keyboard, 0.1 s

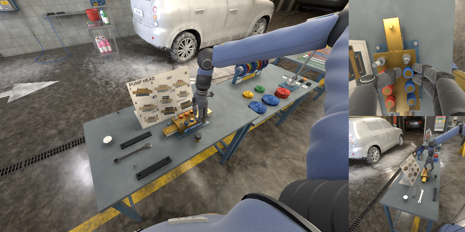R 142 610 583, 0 100 0, 36 0 -93, 25, tips 0 -24 176, 15 22 177, -15 24 177. Base. Head -15 46. Camera 696, 0 72 69, 100 0 0

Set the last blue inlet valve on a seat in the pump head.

> r7 k1
